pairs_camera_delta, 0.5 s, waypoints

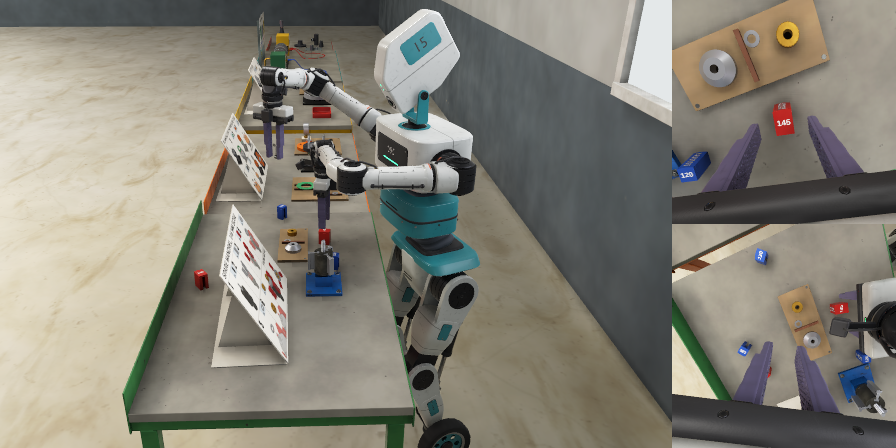R -205 -233 2063, 0 90 43, 88 21 -43, 31. L -41 -12 2139, 0 90 43, 17 -42 89, 64. Base. Camera 989, 0 -90 -43

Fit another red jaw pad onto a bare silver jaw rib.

L: position x=-1 y=+39 z=+18 rotation rx=-0.1 ry=-0.3 rz=-0.1 grip=-16 | base forward=+0 left=+0 turn_left=+0.0
